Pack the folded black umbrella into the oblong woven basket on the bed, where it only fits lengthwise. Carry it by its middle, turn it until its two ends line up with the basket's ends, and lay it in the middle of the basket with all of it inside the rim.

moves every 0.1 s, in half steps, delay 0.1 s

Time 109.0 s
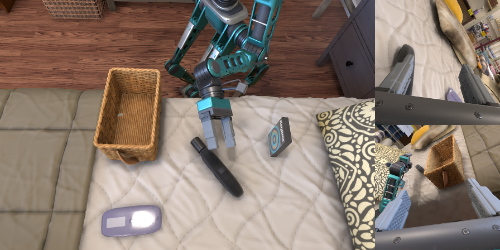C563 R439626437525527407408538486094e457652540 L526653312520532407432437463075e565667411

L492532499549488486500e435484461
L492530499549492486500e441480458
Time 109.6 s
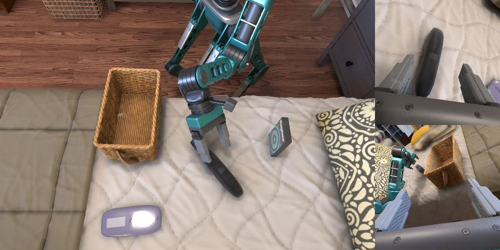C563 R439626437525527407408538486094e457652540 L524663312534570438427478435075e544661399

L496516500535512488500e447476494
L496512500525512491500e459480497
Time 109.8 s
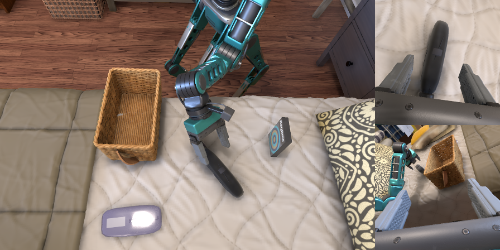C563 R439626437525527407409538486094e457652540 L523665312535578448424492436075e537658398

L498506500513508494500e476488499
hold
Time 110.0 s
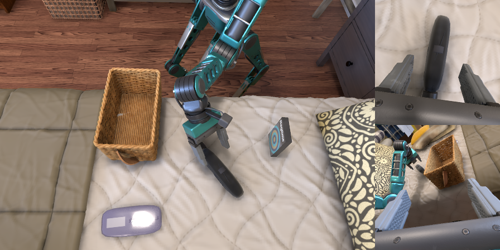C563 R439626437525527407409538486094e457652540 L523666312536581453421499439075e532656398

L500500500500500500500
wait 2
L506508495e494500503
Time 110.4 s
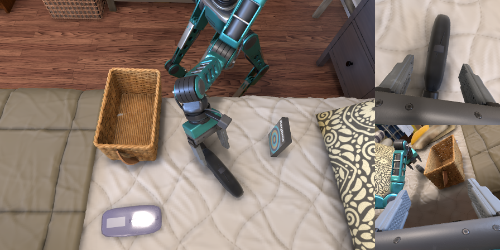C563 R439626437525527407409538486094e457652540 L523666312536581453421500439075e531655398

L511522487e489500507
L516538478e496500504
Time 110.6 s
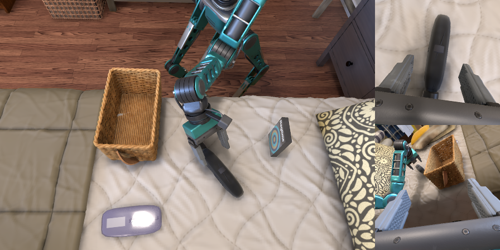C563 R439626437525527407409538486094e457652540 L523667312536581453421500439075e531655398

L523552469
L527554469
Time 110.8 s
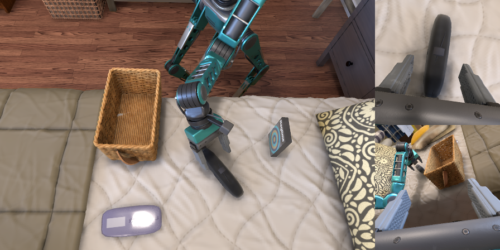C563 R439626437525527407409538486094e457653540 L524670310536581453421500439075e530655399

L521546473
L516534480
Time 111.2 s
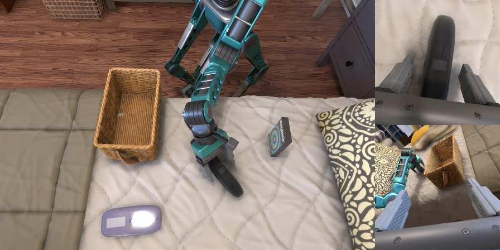C563 R439626437525527407409538486094e457652540 L529681304536581453421500439075e533656397

L502508498
hold
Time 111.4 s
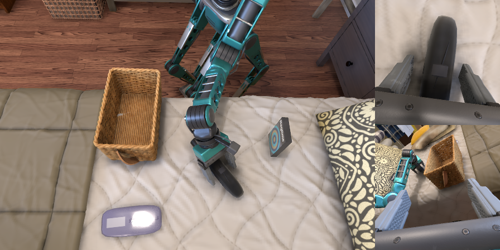C563 R439626437525527407409538486094e457652540 L530683303536581453421500439075e534656396

hold
L500498500500500500460
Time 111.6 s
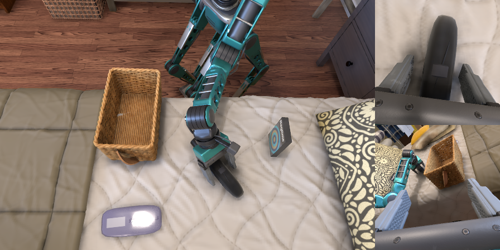C563 R439626437525527407409538486094e457652540 L530684303536581453421500439075e534656396

L500498500500500500460
L500500500500500500460
L500500500500500500460
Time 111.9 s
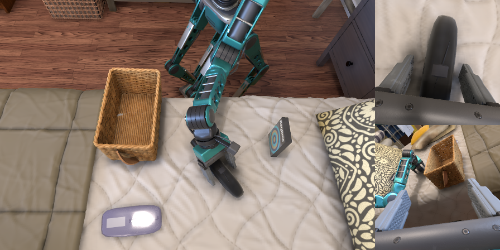C563 R439626437525527407409538486094e457652540 L530683303536581453421500439072e534656396

L500500500500500500460
L500500500500500500460
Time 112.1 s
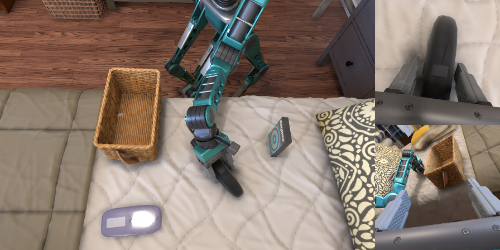C563 R439626437525527407409538486094e457652540 L530683303536581453421500439059e534656396

L500500500500500500460
L500500500500500500490
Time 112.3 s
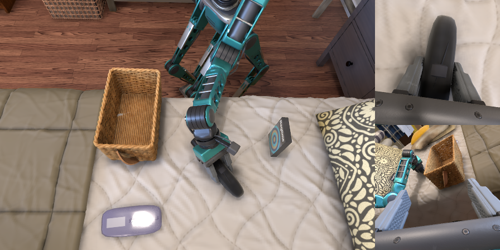C563 R439626437525527407409538486094e457652540 L530683303536581453421500439046e534656396

L500500500500500500490
L500500500500500500490
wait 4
R500498500 L500498500
R500490500e500492500 L500490500e504492498
R500478500e500478500 L500476500e504478498
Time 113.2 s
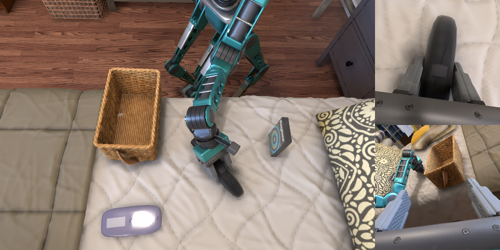C563 R439626437525527407409538486094e457652540 L530683303536581453421500439046e534656396

R500464500e500464500 L500460500e502464498
R500452500e496456498 L500448500e498456498
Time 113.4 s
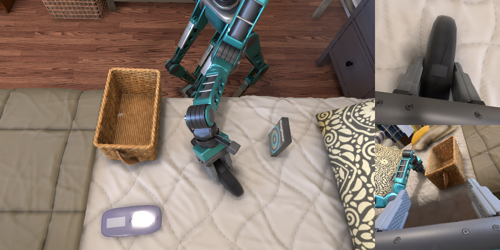C563 R439623437525527407409538486094e457650540 L530681303536581454421500439046e535654396

R500446500e494454499 L500442500e496456498
R500454502e496458498 L500448502e498458498
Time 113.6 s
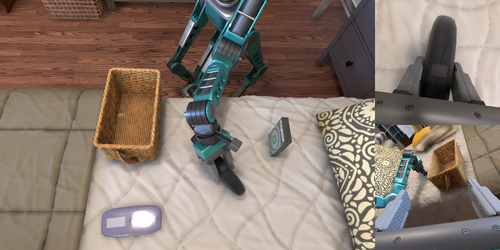C563 R439618437525527407409538486094e456645539 L530676303536581453421500439046e534649396

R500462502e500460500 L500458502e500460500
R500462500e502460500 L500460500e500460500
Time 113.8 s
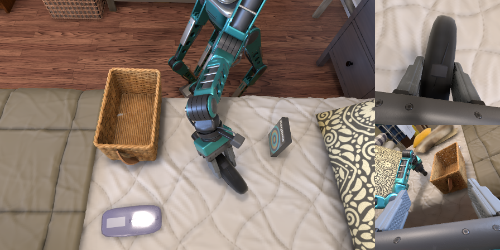C563 R439612437525528407408538486094e456641539 L530670303536581453421500439046e534644396

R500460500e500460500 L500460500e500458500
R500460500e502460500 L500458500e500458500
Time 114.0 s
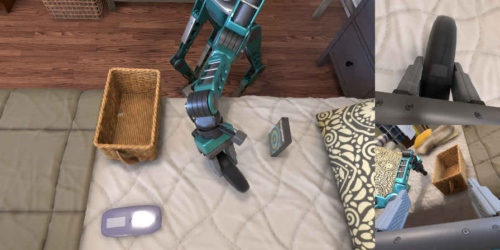C563 R439608437525528407409538486094e456636539 L530666303536581453421500439046e534640396

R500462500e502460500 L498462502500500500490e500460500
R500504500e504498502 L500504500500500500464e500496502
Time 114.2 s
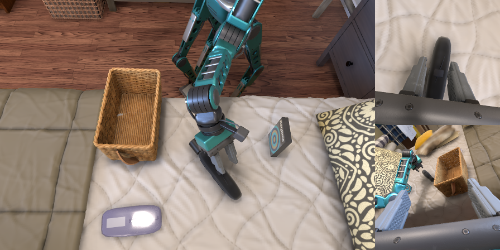C563 R439604437525527407409538486094e456632539 L530661303536581453421500439036e534635396

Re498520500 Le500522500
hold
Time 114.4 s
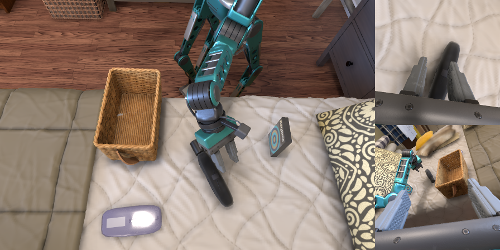C563 R439603437525528407408538486094e457630540 L530660303536581453421499439031e534633396

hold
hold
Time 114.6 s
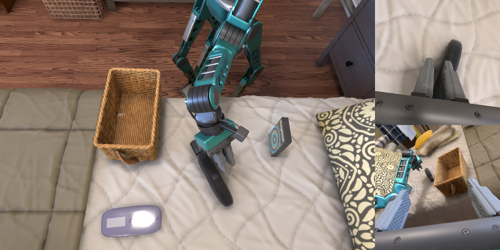C563 R438604437525527407409538486094e456632539 L530662303536581453421500439013e534636396

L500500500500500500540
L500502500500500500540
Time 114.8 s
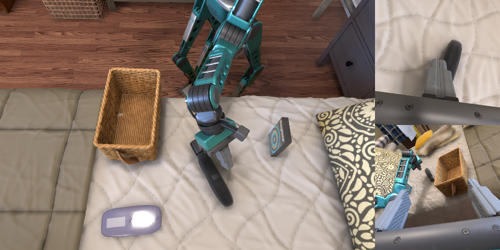C563 R439604437525527407409538486094e456632539 L530661303536581453421500439000e534636396

L500500500500500500540
L500500500500500500540
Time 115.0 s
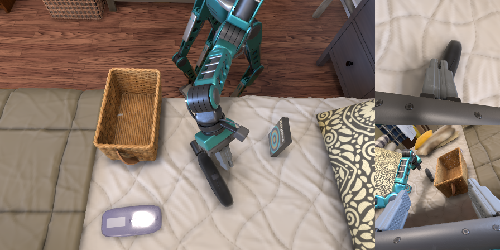C563 R439604437525527407409538486094e456632539 L530661303536581453421500439007e534636396

L500500500500500500540
L500500500500500500540
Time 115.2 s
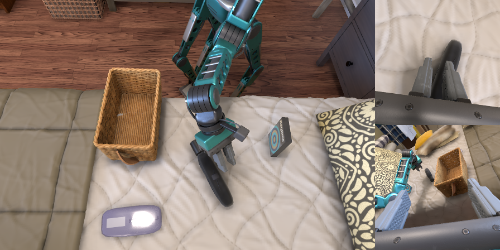C563 R439604437525527407409538486094e456632539 L530661303536581453421500439025e534636396

L500500500500500500540
L500500500500500500533
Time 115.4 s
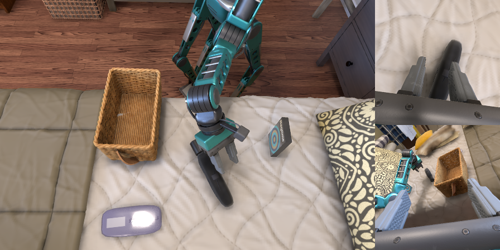C563 R439604437525527407409538486094e456632539 L530661303536581453421500439039e534636396

hold
hold
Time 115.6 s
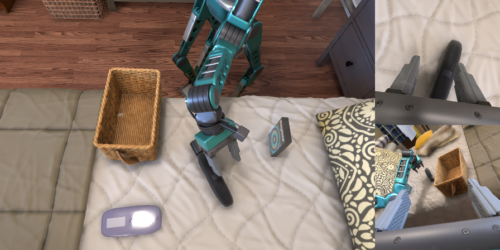C563 R439604437525527407409538486094e456632539 L530661303536581453421500439061e534636396

hold
hold
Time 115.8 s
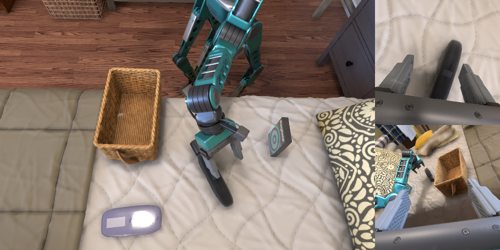C563 R439604437525527407409538486094e456632539 L530661303536581453421500439076e534636396

hold
L488508503502504500500
L475518509502510502500
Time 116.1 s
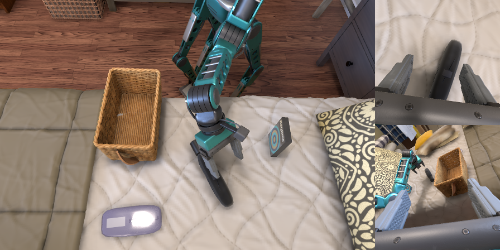C563 R439604437525527407409538486094e456632539 L530661303536581453421500439076e534636396

L463532510504518504500
L459546509506524503500
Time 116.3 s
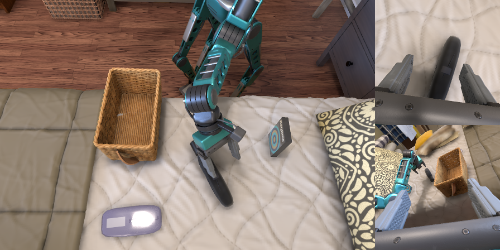C563 R439604437525527407409538486094e456632539 L528663303534581453419500442076e534636397

L473558495506520503500
L494562479502514502500
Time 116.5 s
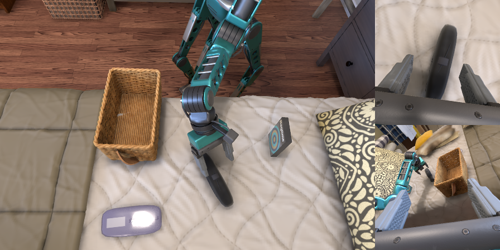C563 R439604437525527407409538486094e456632539 L523668304529583452414500449076e534637398

L509554473
L511542477500502502500
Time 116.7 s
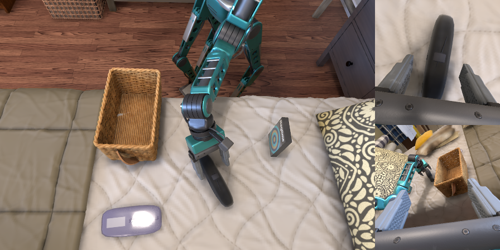C563 R439604437525527407409538486094e456632539 L522675302526584451411500454076e535637397

L508530483
L509524487500500500500
